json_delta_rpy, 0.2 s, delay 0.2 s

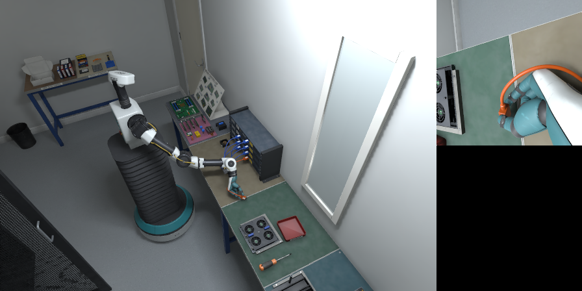R 415 -708 43, 26 -90 -36, -66 11 -74, 8, tips 15 31 125, 15 62 126, 7 45 63, -10 43 56, -22 42 51. Base. Camera -156 -1609 1564, 31 64 -70, 87 -49 -6

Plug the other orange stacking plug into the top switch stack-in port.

{"arm": {"grip": 0.00}}
